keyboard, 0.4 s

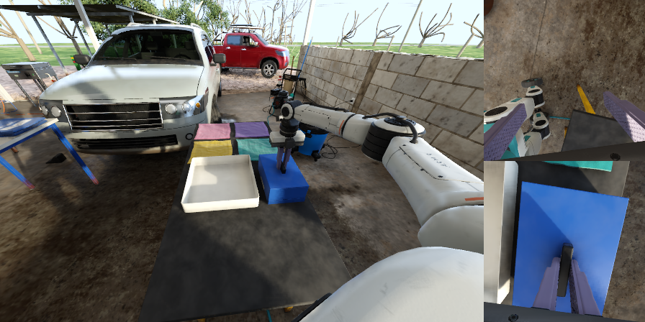R 180 461 570, 0 100 0, 100 0 10, 16. L -401 231 -21, 0 100 0, -48 0 88, 128. Base. Head -29 37. Camera 569, 0 60 80, 100 0 0

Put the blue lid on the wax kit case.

R> r6 x16
